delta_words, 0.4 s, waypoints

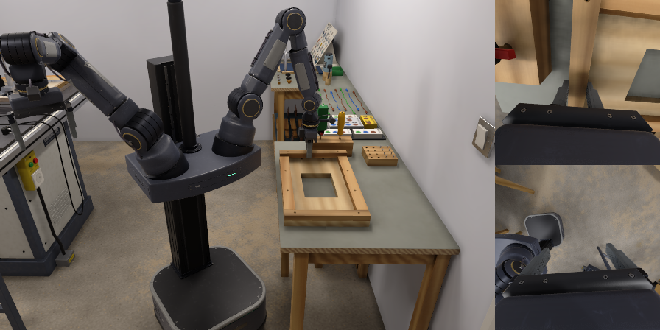R -511 408 874, 0 100 0, -83 0 -55, 110. L 243 756 1431, 0 100 0, -3 0 -100, 32. Base. Camera 810, -1 49 87, 100 2 0

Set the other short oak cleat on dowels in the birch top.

R right 0 L left 1 down 12 near 1 tipaway 0 close 32 B500500500
